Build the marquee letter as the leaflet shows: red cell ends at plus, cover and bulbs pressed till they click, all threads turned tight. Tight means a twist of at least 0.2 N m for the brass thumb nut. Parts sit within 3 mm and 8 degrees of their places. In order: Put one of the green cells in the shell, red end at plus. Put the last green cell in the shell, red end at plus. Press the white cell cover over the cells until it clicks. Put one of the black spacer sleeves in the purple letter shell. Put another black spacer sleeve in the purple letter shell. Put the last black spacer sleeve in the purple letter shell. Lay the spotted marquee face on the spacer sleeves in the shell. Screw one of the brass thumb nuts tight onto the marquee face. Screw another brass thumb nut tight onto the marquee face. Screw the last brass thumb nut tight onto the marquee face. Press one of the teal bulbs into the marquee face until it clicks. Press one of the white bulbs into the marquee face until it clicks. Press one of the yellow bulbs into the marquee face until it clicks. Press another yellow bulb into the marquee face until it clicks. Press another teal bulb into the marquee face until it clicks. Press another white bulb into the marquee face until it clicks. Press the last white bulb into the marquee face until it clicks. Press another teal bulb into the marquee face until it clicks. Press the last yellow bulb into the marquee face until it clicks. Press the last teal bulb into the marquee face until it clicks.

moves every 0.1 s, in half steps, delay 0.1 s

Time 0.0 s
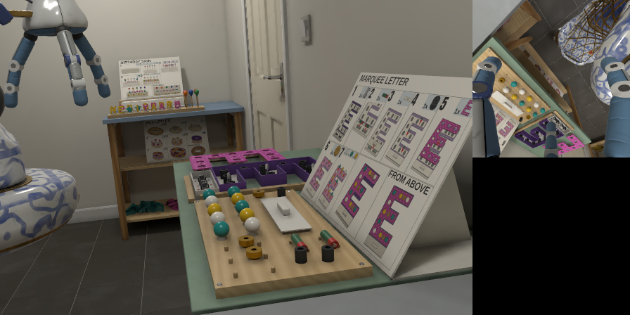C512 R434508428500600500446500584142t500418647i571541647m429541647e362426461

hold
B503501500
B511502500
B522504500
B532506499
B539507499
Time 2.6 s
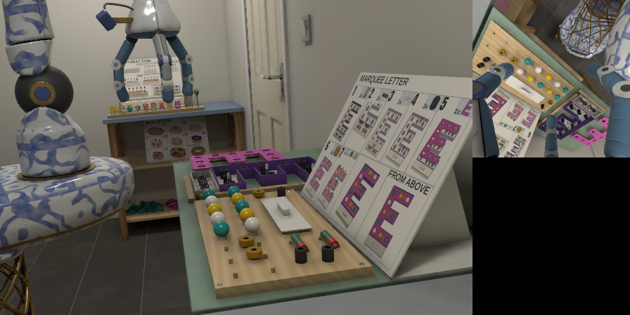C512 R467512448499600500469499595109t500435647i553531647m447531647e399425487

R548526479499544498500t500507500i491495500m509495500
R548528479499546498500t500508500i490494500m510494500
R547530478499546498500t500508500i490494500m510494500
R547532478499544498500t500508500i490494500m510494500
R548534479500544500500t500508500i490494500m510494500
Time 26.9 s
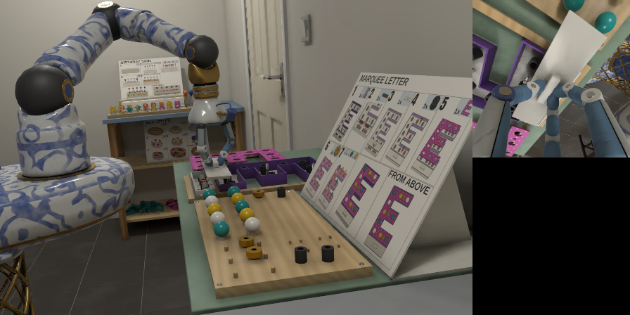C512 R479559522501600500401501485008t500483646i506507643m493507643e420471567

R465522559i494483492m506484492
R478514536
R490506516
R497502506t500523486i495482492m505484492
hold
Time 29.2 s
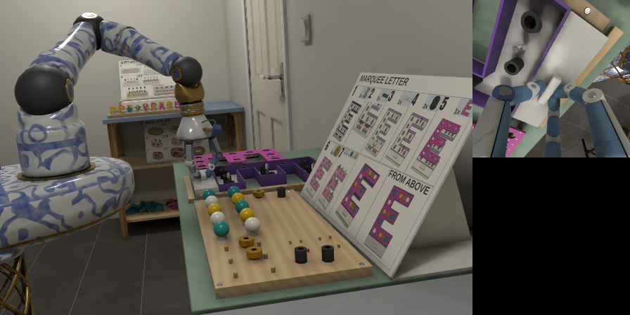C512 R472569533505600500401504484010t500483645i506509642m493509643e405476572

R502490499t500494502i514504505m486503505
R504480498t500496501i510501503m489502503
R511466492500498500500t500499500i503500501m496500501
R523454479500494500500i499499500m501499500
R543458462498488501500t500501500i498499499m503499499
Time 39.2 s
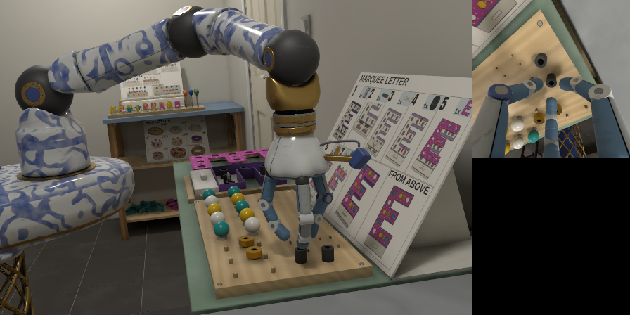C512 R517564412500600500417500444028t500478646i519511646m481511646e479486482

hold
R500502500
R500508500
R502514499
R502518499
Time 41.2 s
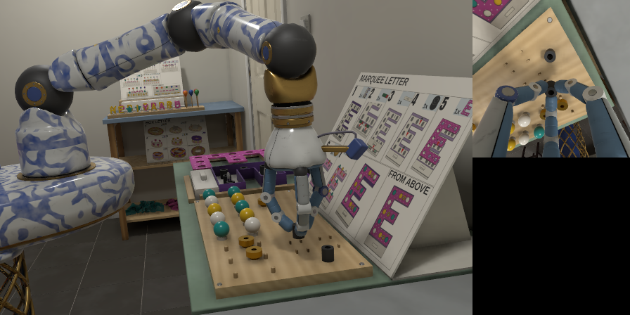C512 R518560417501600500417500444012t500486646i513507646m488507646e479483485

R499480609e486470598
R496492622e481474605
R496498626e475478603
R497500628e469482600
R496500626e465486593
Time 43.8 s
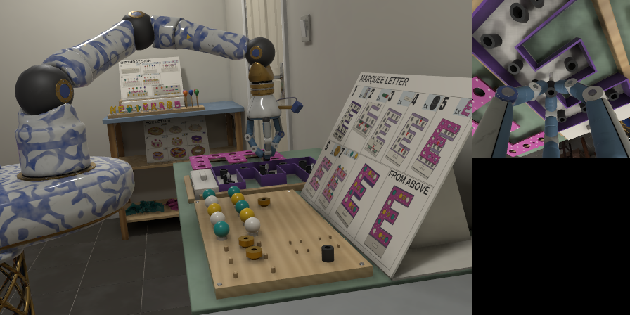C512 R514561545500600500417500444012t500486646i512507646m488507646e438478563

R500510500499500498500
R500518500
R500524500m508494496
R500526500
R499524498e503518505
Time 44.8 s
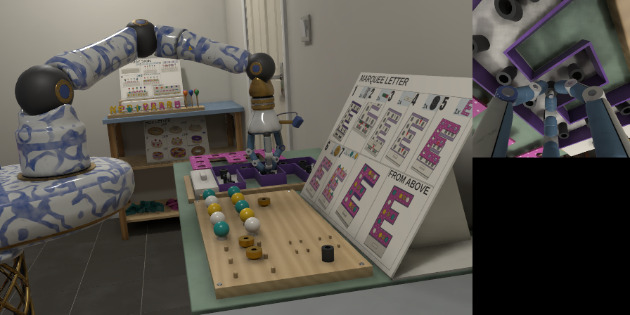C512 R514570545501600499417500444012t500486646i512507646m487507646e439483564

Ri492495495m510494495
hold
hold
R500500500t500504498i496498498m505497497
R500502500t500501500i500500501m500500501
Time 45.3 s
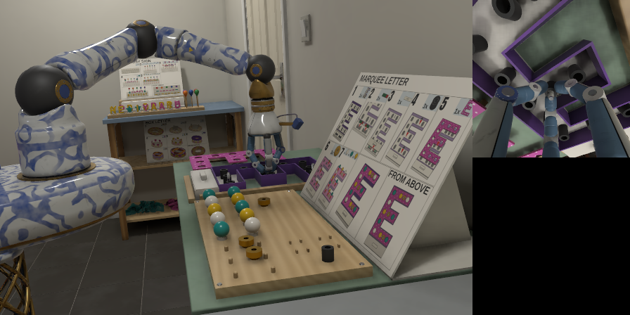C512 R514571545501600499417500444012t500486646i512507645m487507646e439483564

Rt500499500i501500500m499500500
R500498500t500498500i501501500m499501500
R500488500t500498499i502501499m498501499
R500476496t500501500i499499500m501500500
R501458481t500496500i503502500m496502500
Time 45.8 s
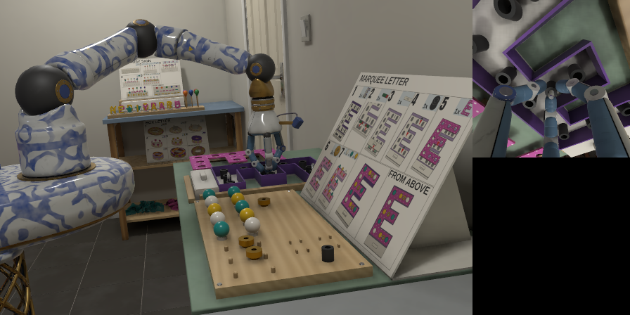C512 R514570545501600499417501444017t500483646i514508646m485508646e439483564

R503448462i504502500
R508450435t500495500i505502500m497503500e516472478
R509462409i503502501m498502500e528478472
R511478388e540484465
R511492379e550488458
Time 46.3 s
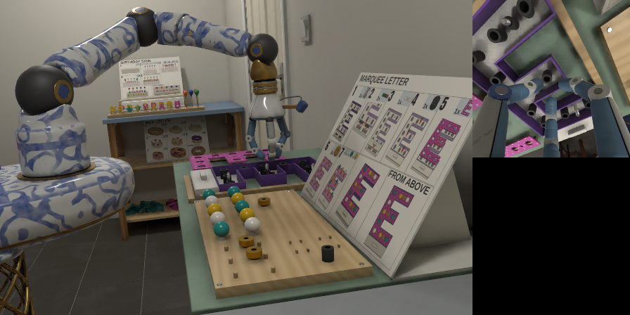C512 R516559529501600500417501444027t500479646i518511646m481511646e442476560

R513498374t500500501e555492451
R512500372e558496447
R513500374e558500442
R513500374e559500435
R513500374e558504429
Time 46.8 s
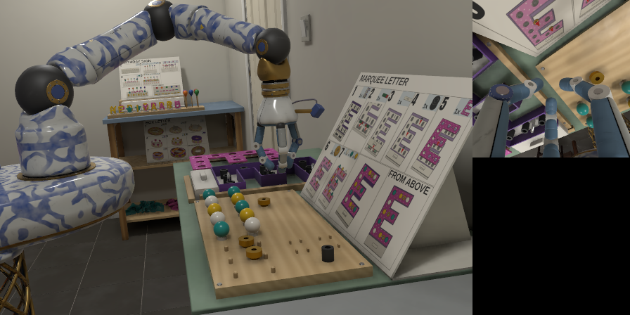C512 R520558493501600500417500444027t500478647i519511647m481511646e459474543

R511498375e556506425
R512498376e552510423
R511500375e550512415
R511500375500500500500e546516408
R511500375
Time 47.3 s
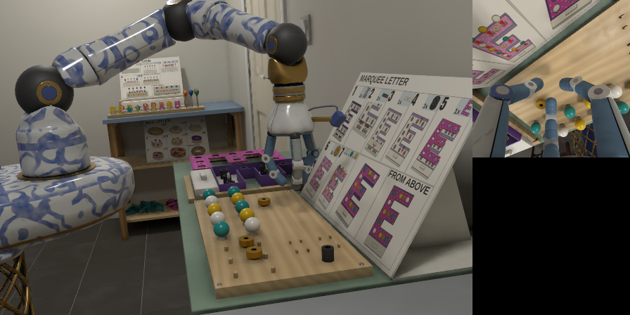C512 R522558463500600500417500444027t500478647i519511647m481511646e470476526

R514500375
R512500376
R511504375e523530393
R512510376e517540391
R511520388
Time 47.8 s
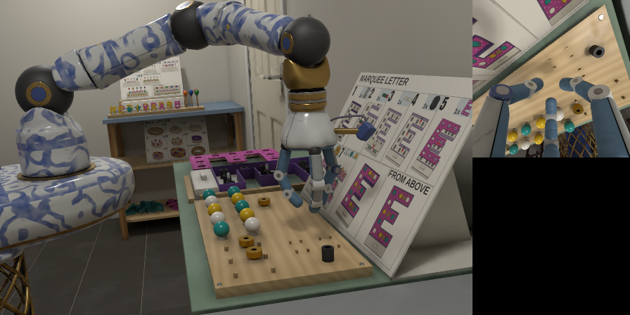C512 R526559430499600501417500444027t500478647i519511647m481511646e479482498

R510524407
R507520435
R505514461
R502506483
hold
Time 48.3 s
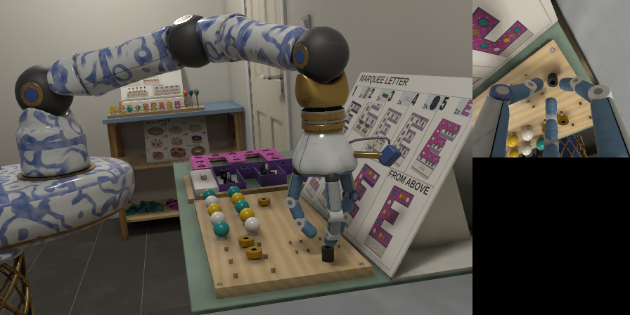C512 R527564412500600500417500444027t500478647i519511647m481511646e480490476

hold
hold
R503506501
R503514501
R500520500
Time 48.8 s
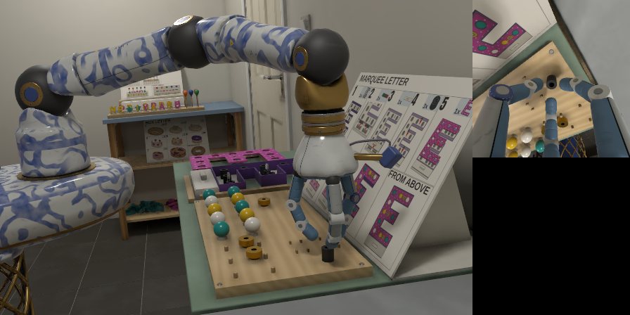C512 R528565412500600500417500444027t500478647i519511647m481511646e480491476

R500520500t500504500i498498500m502499500
R500516500t500506500i496497500m504498500
R500512500t500506500i495497500m504498500
Rt500504500i495497500m504498500
R500502500m504498500
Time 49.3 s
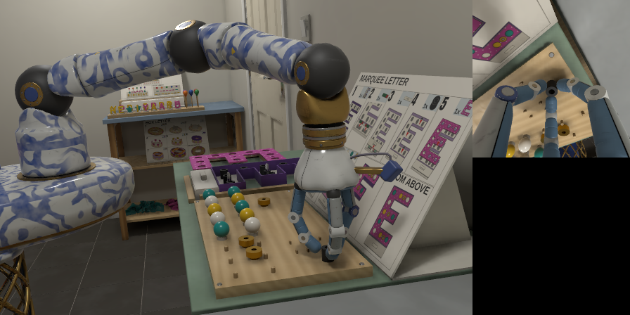C512 R528569412500600500417500444018t500485647i515509647m484509647e480493476

Rt500504498i496497498m504498498
Rt500507497i492495496m508496496
Rt500508496i491495494m508495495
R500498500i491495495m508495496
R500488500
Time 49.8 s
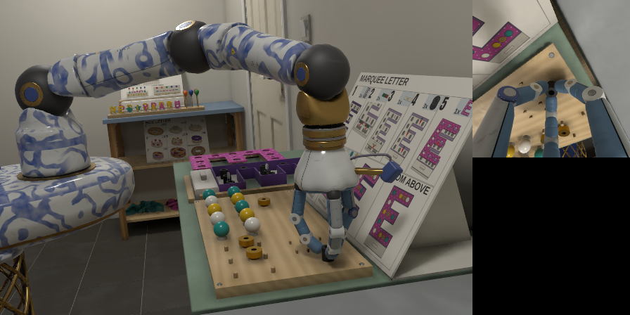C512 R528569412500600500417500444013t500487646i512507646m486508646e480493476

R497474504t500508496i491495495m509495495
R494458519500502500500m510495495
R488446538500504500500i491494495
R480450565501508502500e499458575
R472464589501510502500e497462601
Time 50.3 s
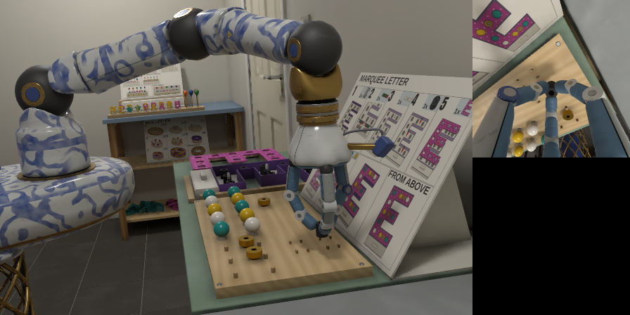C512 R525559419501600500415501447012t500487646i512507646m486508646e480485485

R466480611499512503500
R460492618501512502500
R461498620501512502500
R460500622501512502500e463474614
R461500627501514502500e456480614
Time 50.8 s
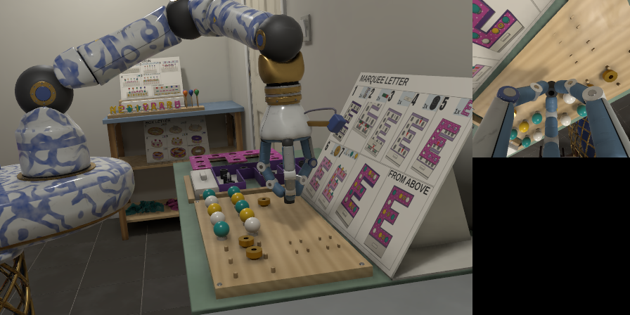C512 R517556446501600500411501455012t500487646i512507646m486508646e475476510

R461500624502514504500e449482606
R460500622502514504500e441484599
R460502622501514502500e435488595
R460500622501512502500e428490590
R460500625502512504500e421492587
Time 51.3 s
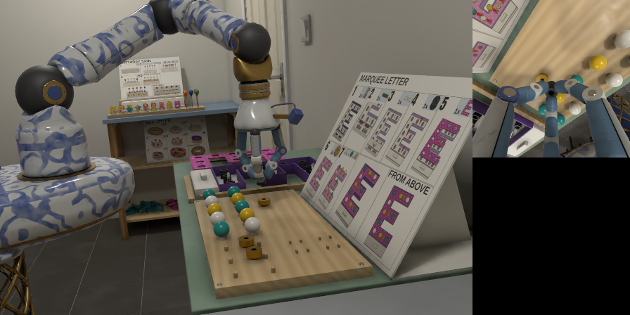C512 R506556478501600500406501467012t500487646i512507646m486508646e461471538

R460500622502514504500e419498579
R461502624501514502500
R462504622501512502500
R461508620501512502500
R465514609501512502500e421516551
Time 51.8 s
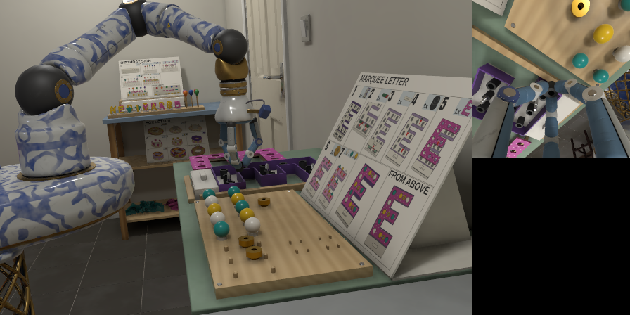C512 R496557510501600500403501478012t500487646i512507646m486508646e439470558

R470518593501510502500e436522541
R480516565501506502500
R486512539501504502500
R495506516
R498502505
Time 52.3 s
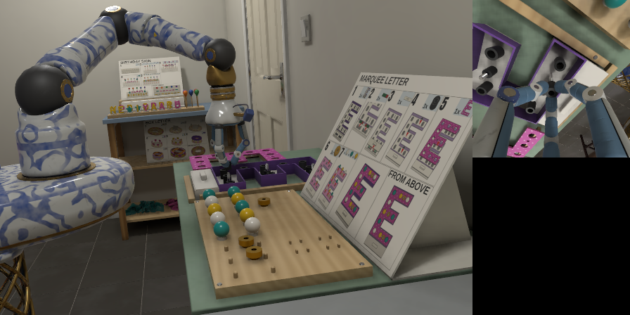C512 R490560528500600499401500485012t500487646i512507646m486508646e423474567

hold
R500500500502500499500
hold
Ri491495495m510494494
hold
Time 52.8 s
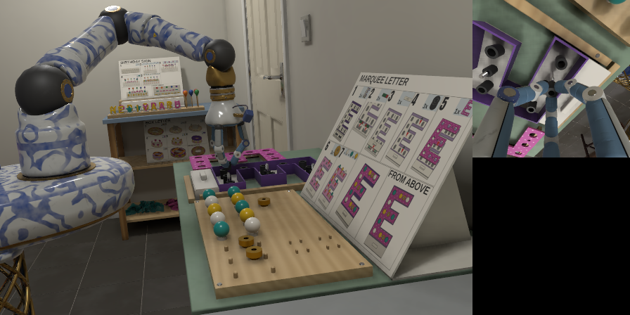C512 R490561528500600500401500485012t500487646i512507646m486508646e423473567

hold
R499504498
R501510497499500498500
R501518497
R500524500
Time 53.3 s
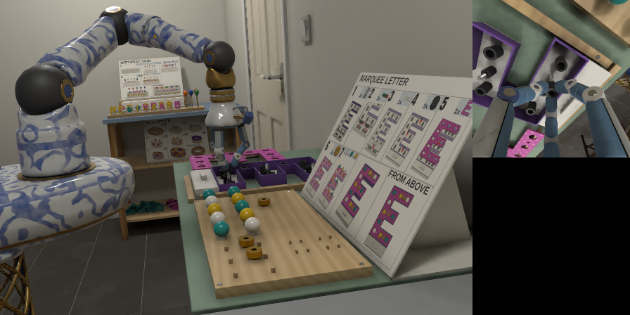C512 R490562528501600500401501485012t500487646i512507646m487508645e423474567

R500524500
R500524500
R500522500
R500520500
R500516500
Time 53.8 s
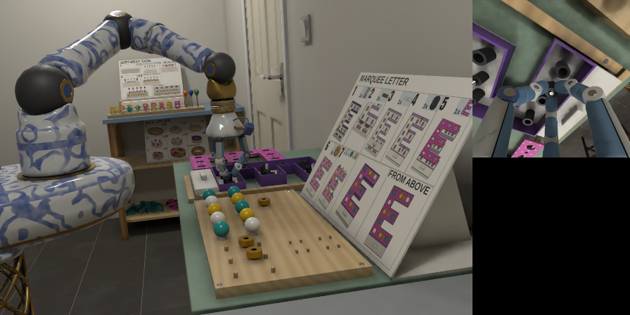C512 R490569528501600500401501485012t500487646i512507646m487508645e425477568

R502512499
R500508500
hold
Ri493493496m510494495
hold
Rt500506498i495495497m507496497
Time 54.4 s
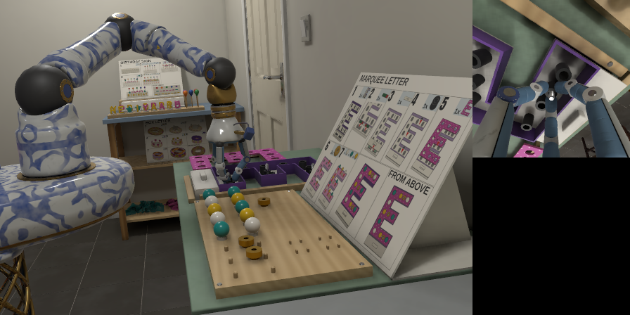C512 R490571528501600500401501485012t500487646i511508646m486508645e426478568

R502502499t500502499i498498499m503499499
Rt500499500i500501500m499500500
Ri501501500m499501500
Rt500498500i502501500m498501500
R500492500t500498500i503501500m498501500e495502503
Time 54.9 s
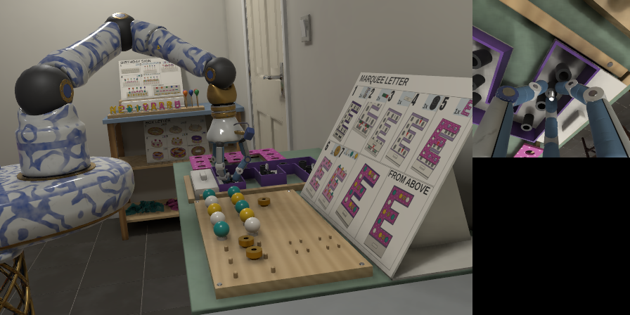C512 R490571528501600500401501485014t500485646i511509646m485509646e426478568

R501478502500498500500i504501500m497501500
R501460506500490500500
R500450513500476500500t500496500i503501501m498501501
R500458525500454500500t500490500i508503501m493504501
R502474538500432500500t500486500i512506501m489507501e478478496
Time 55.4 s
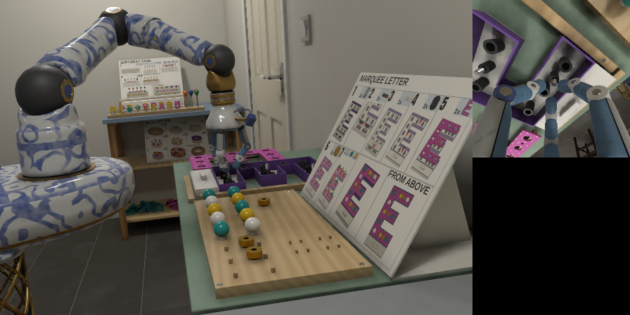C512 R490562530501600500404501472023t500481646i516510646m482510646e423474568

R504488550498412501500t500483500i515508500m485509500e480482497
R503496557498398501500t500483500i516509500m484509500e484482495
R503500562500392500500t500482500i517509500m483509500e486478491
R502500560500392500500t500482500i517509500m484509500e488478490
R504498559500394500500t500482500i516509500m484510500e493480490
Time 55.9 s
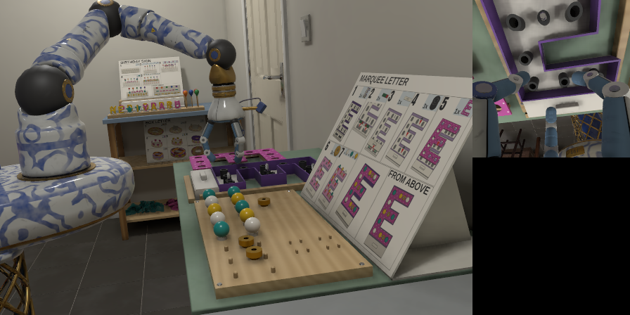C512 R491560544501600499459500409074t500455647i538522647m460523647e418469566

R504498559500394500500i511507500m490506500e495482491
R504500559502392499500e499482489
R502500560502392499500i503502500e501484488
R502500560500394500500e505486488
R502498560500392500500e508488489
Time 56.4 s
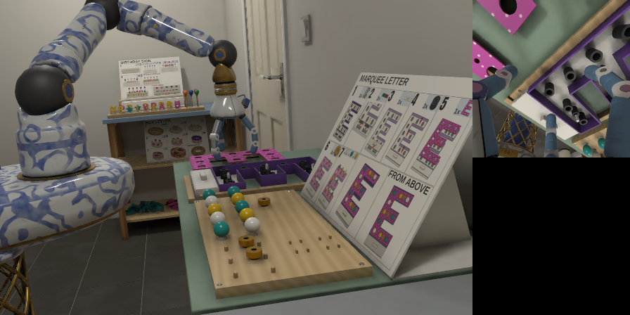C512 R491560560501600500553499415104t500440647i552530647m448530647e417464564

R504498559500394500500e511490492
R504498559500394500500e513492491
R504500559500394500500e516494492
R504500559503394501500e517498493
R505498561503392501500
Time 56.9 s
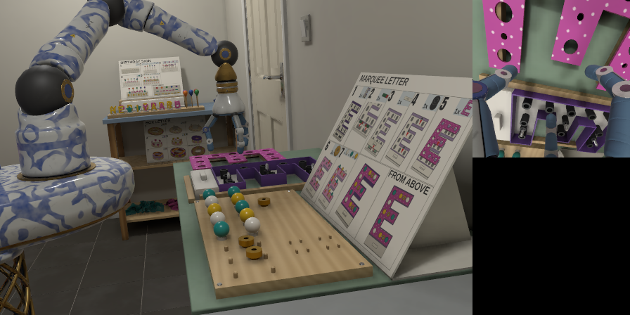C512 R492560576500600499600500497104t500440647i552530647m448530647e420462561

R504500559500394500500
R504500559500394500500
R502502560500392500500e521510498
R502506560502394499500e522516502
R501514558503396501500e524520503
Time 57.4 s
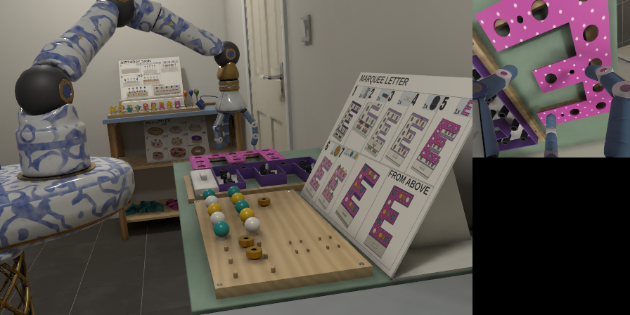C512 R493560591500600499558501581104t500440647i552530647m448530647e426463560

R503522553501404502500
R503526544500418500500
R501522531502442499500
R500516521502464499500
R500508509502484499500
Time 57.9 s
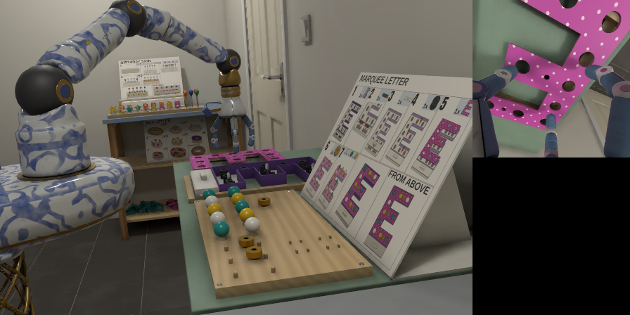C512 R493566603500600500490500599104t500440647i552530647m448530647e432469562

hold
hold
R500498500500500500500
hold
R500500500
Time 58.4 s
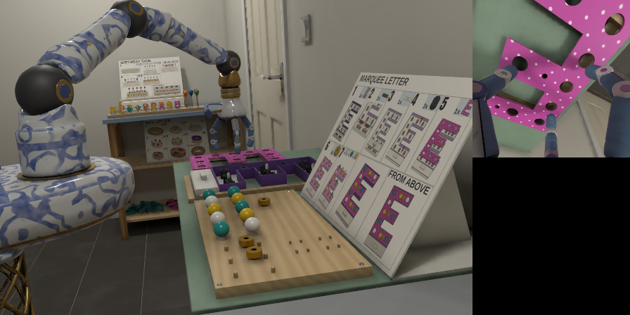C512 R493566604500600500485500599104t500440647i552530647m448530647e432470562

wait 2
R495508498
R492518497500498500500
R493524499
R497524499t500505500i498499500m502499500
R500518500t500507500i493496500m507496500
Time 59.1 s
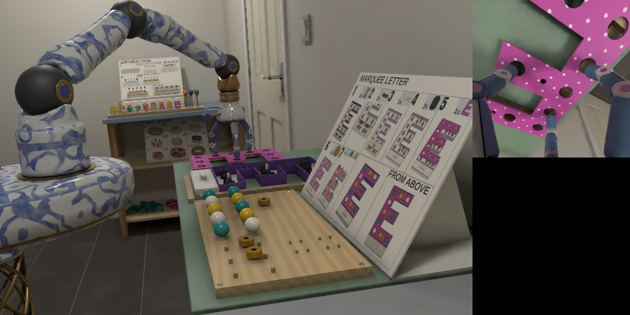C512 R492570604500600500484500599104t500440647i552530647m448530647e432471562

R502514499t500510500i490494500m510495500
R500508500t500501500i498499500m502499500
Rt500502500i495497500m505497500
Rt500506500i489495500m511495500
Rt500508499i488494499m512494499
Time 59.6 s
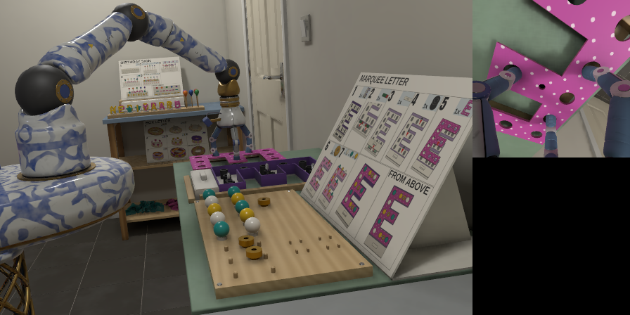C512 R492573604500600500484500599093t500447647i548527647m452527647e433472563

hold
Rm512495499
hold
Rt500506500
Ri488496500
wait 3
R500490500
R502476499
R502456495
R504442486e490472489
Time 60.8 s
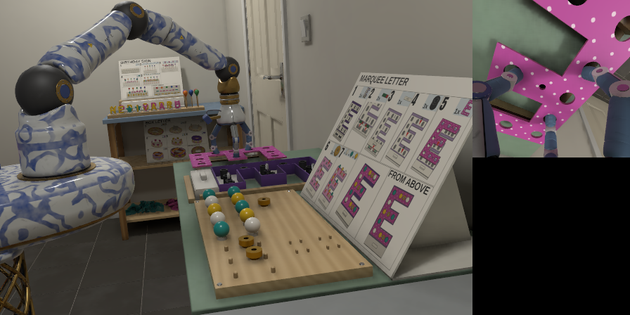C512 R492570604500600500484500599090t500449647i547526647m453526647e433471562

R512444467
R521454446
R532470420
R539484398
R543494389e523472463
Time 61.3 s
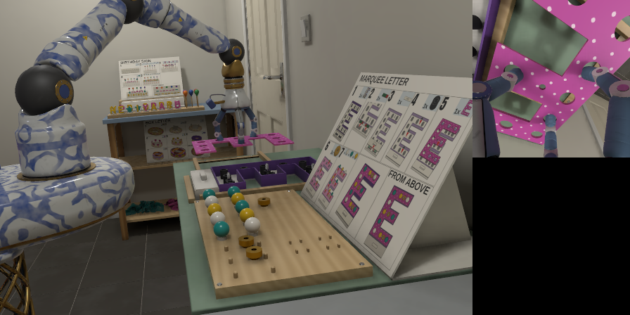C512 R498558590500600500484500599090t500449647i547526647m453526647e432462556

R544500386m513496500e527480465
R545506384498502501500e533484464
R545512384e539488462
R539520398t500505500e537498467
R534524414e533504473
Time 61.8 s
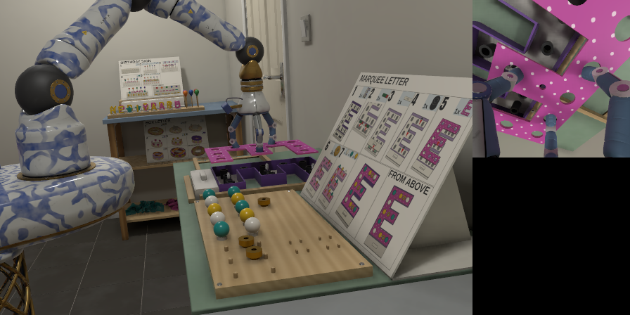C512 R509560560500600500485500599090t500449647i548527647m453526647e440456546

R523518440e525506482
R514512463
R507506483
Rm513496499
hold
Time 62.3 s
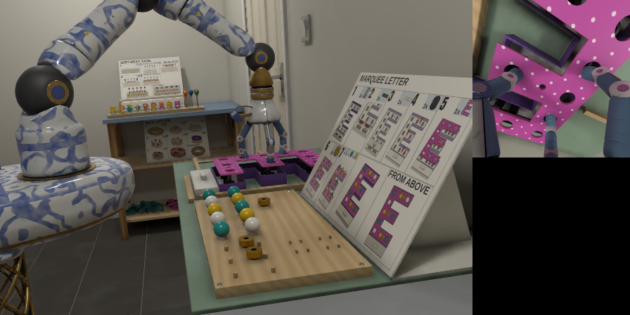C512 R514564549500600500485500599090t500449647i548527647m453527647e446457541

Ri487496499
hold
R498502501
R498508501
R498516501
R500520500
R500514500
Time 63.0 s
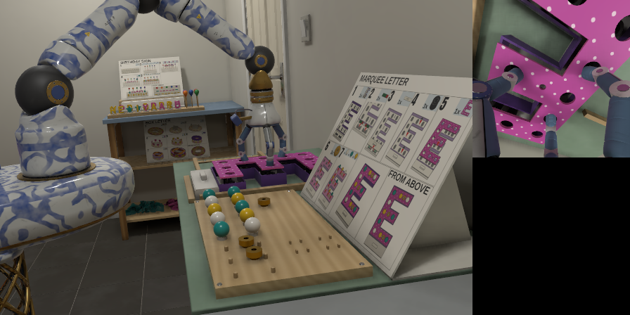C512 R514566549500600500485500599090t500449647i548527647m453527647e447458541

hold
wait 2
R500500500t500502500i493498500m506498500
R500502500t500499500i500500501m500500501
Ri501500500m499500500
R501498497t500498500i501501500m499501500
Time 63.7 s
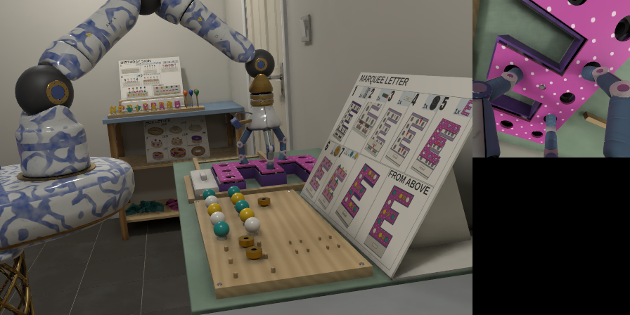C512 R514568549500600500485500599092t500448647i548527647m452527647e447459542

R500490491500502500500t500498500i501501500m499501500
R498478483t500503500i500502500m499502500
R497466468500504500500t500509499m499501499
R495460453500506500500t500511499i501501499m499501499
R495472439500506500500t500512500
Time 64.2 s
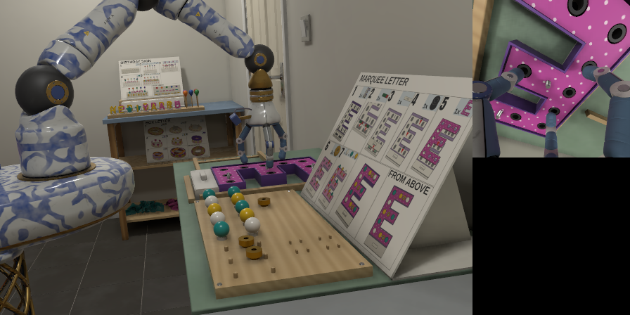C512 R513564545500600500487500599093t500451647i549529647m451528647e446455539

R493486431500506500500t500511501
R493494427500508500500t500511500e502486478
R493498427500508500500t500512500e505488479
R494500429498508501500t500502499i494496500m506497500
R496500428498508501500t500501500i497499500m502499500
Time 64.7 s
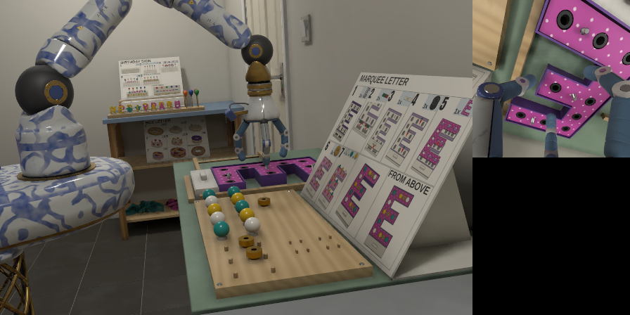C512 R512560528500600501493500600082t500469647i550529646m450529646e446450532

R495500426498508501500t500503500i494497500m506497500
R493500427500508500500i491495500m509495500
R493500427500508500500i489494500m511494500
R494498429500508500500i489494500m510494500
R494498429498508501500i490494500m510494500
